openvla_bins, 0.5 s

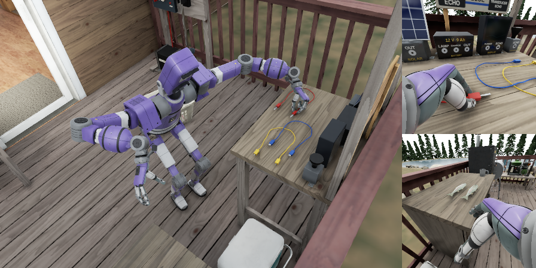R -198 252 1318, 57 75 35, -52 65 -56, 96, tips 15 -12 123, 21 106 124, 4 106 125, -13 107 122. L 556 -133 1778, -29 91 31, -77 -41 49, 5, tips 15 -30 124, 16 -57 125, 6 -44 72, -10 -40 64. Base. Camera 1256, -10 -69 -72

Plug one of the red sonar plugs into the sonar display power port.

128 128 128 128 128 128 255 128 128 128 128 128 128 128 128 128 128 128 128 128 128 128 128 128 128 0 129 123 125 129 132 125 128 128 124 128 127 124 128 128 128
